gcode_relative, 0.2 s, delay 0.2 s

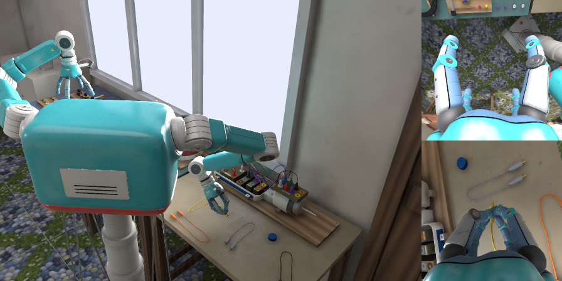R 169 -385 78, -33 -54 -77, 16 78 -61, 2, tips 0 -1 121, 6 0 123, 0 14 120, -13 0 120. L 407 259 474, 1 0 -100, 0 -100 0, 126, tips 0 73 123, 73 0 123, 0 -73 123, -73 0 123. Base. Camera -930 -368 1046, 86 4 -50, 5 -100 2

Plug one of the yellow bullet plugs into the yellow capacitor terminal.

T1 G91 G1 X26.0 Y-18.7 Z9.4 A-1.3 B-13.3 C-7.6 S0.0
